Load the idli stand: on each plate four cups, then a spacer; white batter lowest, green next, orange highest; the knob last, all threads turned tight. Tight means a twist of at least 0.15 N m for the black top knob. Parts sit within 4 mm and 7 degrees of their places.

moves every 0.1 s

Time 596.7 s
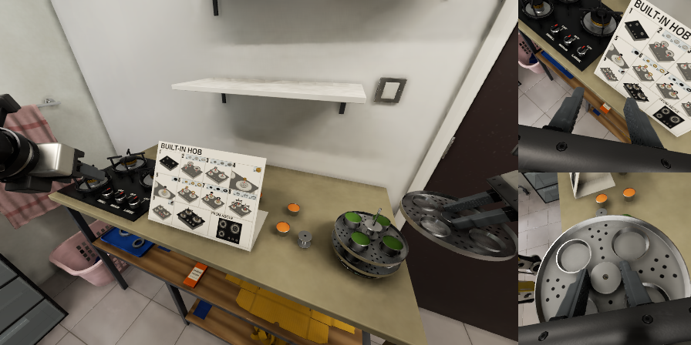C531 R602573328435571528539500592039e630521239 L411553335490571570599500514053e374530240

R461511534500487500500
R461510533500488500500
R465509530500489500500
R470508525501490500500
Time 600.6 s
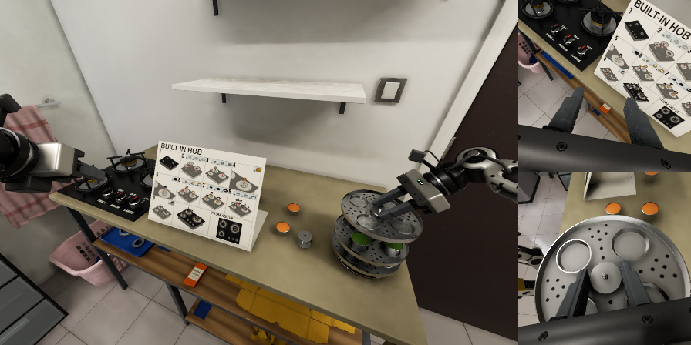C531 R580587346431571512517500599039e624546267 L411553335490571570599500514053e374530240

R500520499
R500520500
R500516500
R500511500
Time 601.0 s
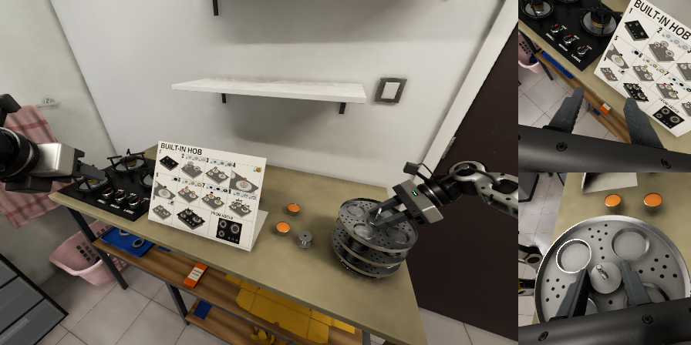C531 R580596346431571512517500599039e623549267 L411553335490571570599500514053e374530240

R500505500
R500502500500499500511
hold
R500500500500500500500
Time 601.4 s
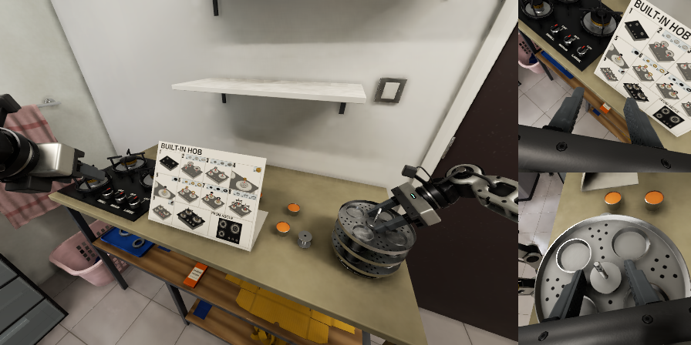C531 R580597346430571511516500599050e623549268 L411553335490571570599500514053e374530240

R500500500
hold
hold
R500493500
R502486500
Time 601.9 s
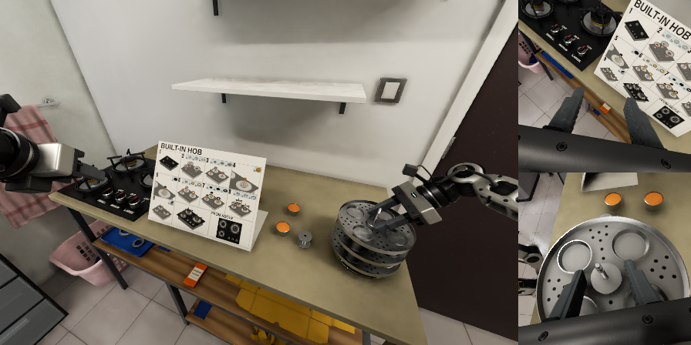C531 R580595346430571512516500599050e623549268 L411553335490571570599500514053e374530240

R508484501500503501500
R516489503500506501500
R527494504500509502500
R536496505501512503514
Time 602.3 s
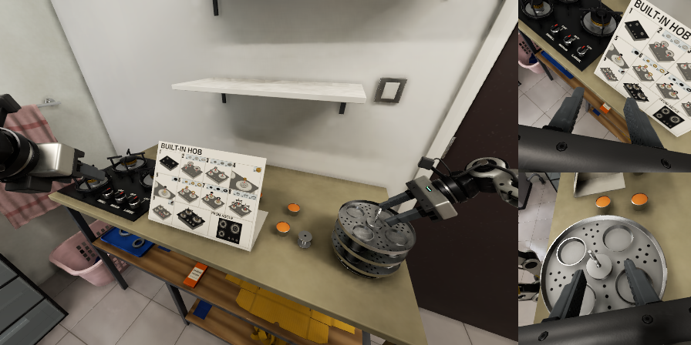C531 R589591347430569519526500597051e625546265 L411553335490571570599500514053e374530240

R544498506501515503500
R549500507501516503500
R551502507502517503500
R552503506502517503500
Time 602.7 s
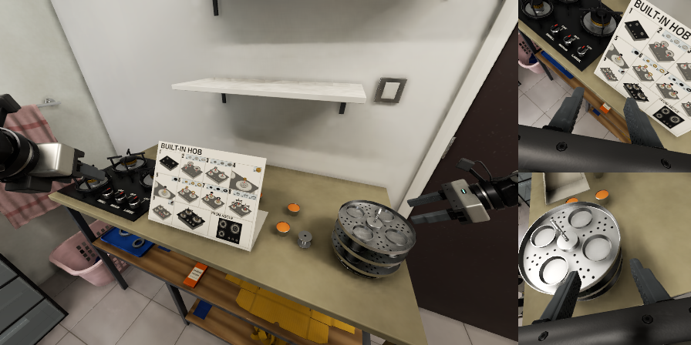C531 R610591350434566537548500587064e627544261 L411553335490571570599500514053e374530240

R552504505502516503500
R550505505502516503500
R544505504502514503500
R538505503502512502500
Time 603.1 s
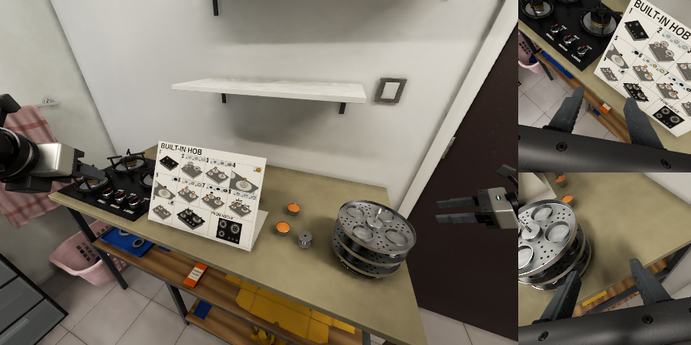C531 R630593351441561552566500575064e626545262 L411553335490571570599500514053e374530240

R528504503502509501500
R519502503501506501500
R509501501
R503501500500501500500
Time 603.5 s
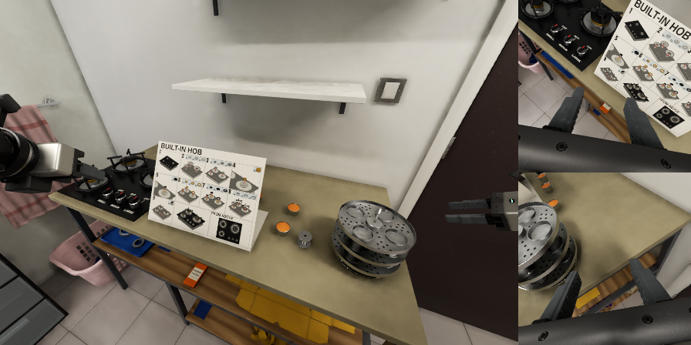C531 R637594352444560557572500570064e625548264 L411553335490571570599500514053e374530240

hold
hold
B500500501
B500500510
B500500526
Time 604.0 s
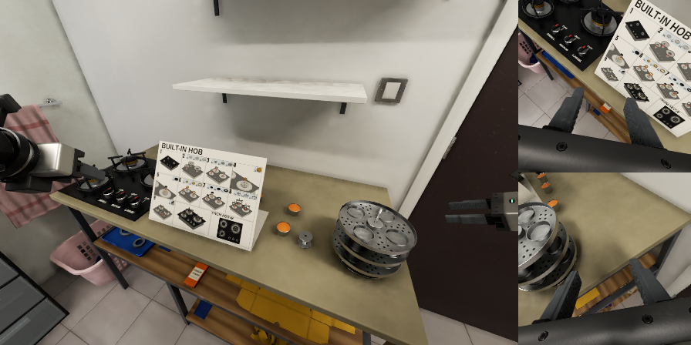C531 R637594352444560558572500570064e625548264 L411553335490571570599500514053e374530240

R498500501 L498500499 B500500544
B500500557
R498499501 B500500564
B500500565
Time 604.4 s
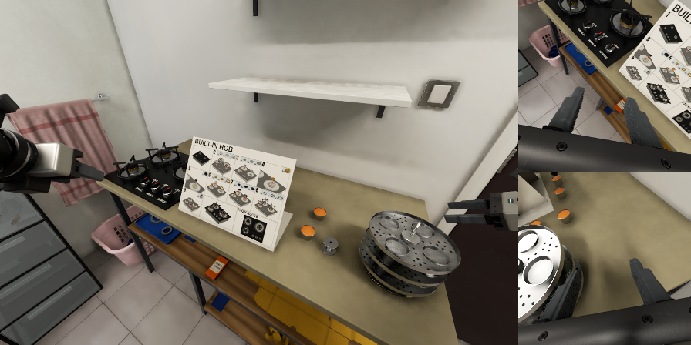C531 R637594353444560557572500570064e625548264 L410553335490571570599500514053e374530240

B500500560
B500500549
B500500533
B500500516
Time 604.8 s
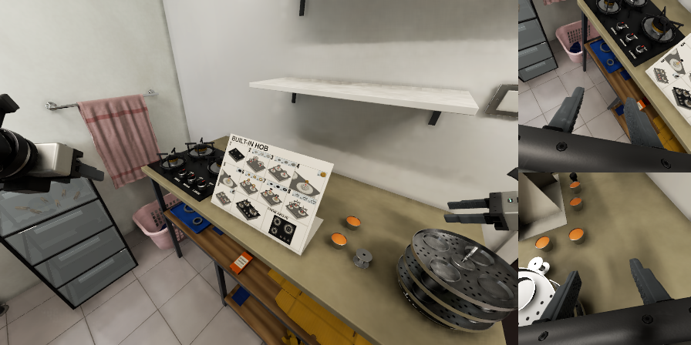C531 R637594353444560557572500570064e625548264 L410553335490571570599500514053e374530240

R502501499 L501500500 B505500510
L501500501 B513500519
L500501502 B523501535
L498502502 B532502550
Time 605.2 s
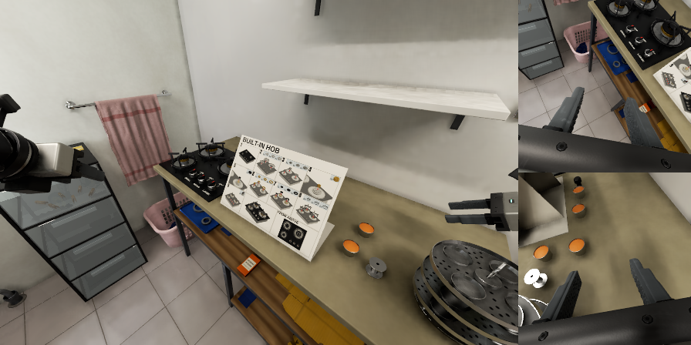C531 R637594352444560558572500570064e624548265 L410553335490571570599500514053e374530240

R498500502 B539502561
L499501500 B544502568
R499500501 B546503572
B546503572
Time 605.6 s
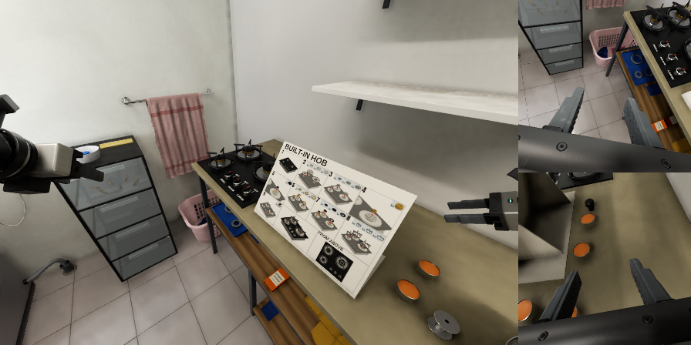C531 R636594353444560557572500570064e624548264 L410553334490571570599500514053e374530240

B543503568
B538502560
B531502549
B523501535
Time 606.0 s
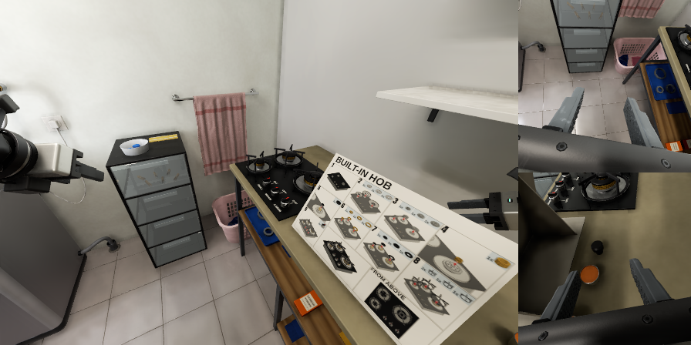C531 R637594352444560557572500570064e625548264 L410553334490571570599500514053e374530239

R501499498 B513500520
R502499498 L501499499
R503500498 L502498500
hold
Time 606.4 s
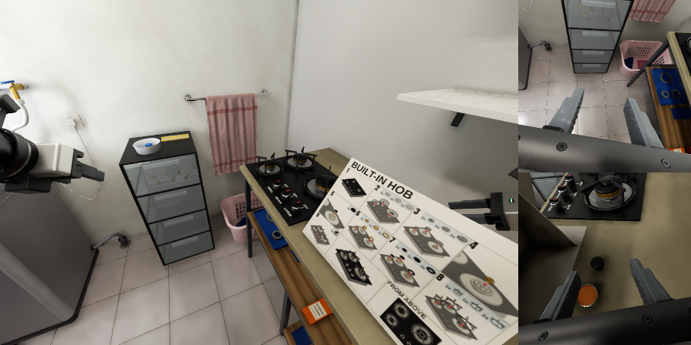C531 R637594352444560557572500570064e625548264 L410553335490571570599500514053e374530240

L500500501
hold
hold
hold
hold
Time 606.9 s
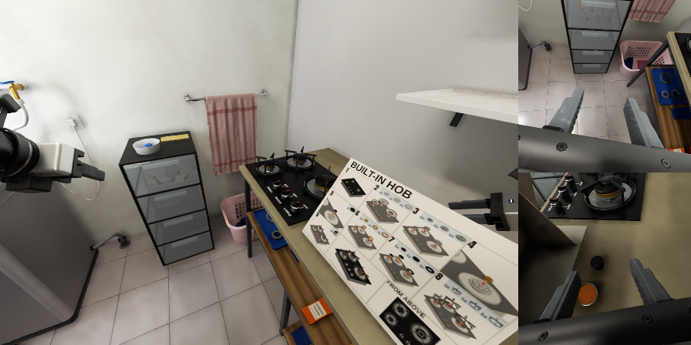C531 R637594352444560557572500570064e625548264 L411553335490571570599500514053e374530240

R495507497
R490516494501500501500
R484527491502501502500
R480534488502501502500
